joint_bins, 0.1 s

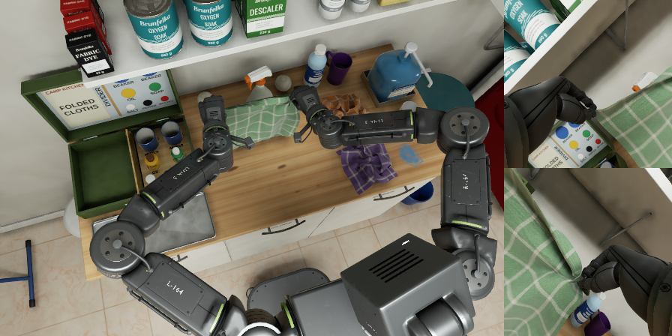R joints 98 33 -115 103 12 -58 103, 652 -90 1187, 56 4 -83, 83 8 56, 0, tips 12 31 105, 19 43 106, 4 44 107, -11 38 102, -23 40 92. L joints 107 46 -113 109 21 -50 92, 643 142 1261, 56 -8 -83, -82 11 -56, 0, tips 13 -35 104, 18 -44 106, 3 -34 103, -10 -38 102, -23 -40 92. Torso joints 901. Base. Camera 141 207 2077, 35 -12 -93, -29 -96 1

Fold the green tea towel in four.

127 129 124 133 124 125 133 0 128 128 128 128 128 128 128 128 128 128 128 128 128 128 128 127 130 124 135 124 124 132 1 128 128 128 128 128 128 128 128 128 128 128 128 128 128 128 127 128 128 128
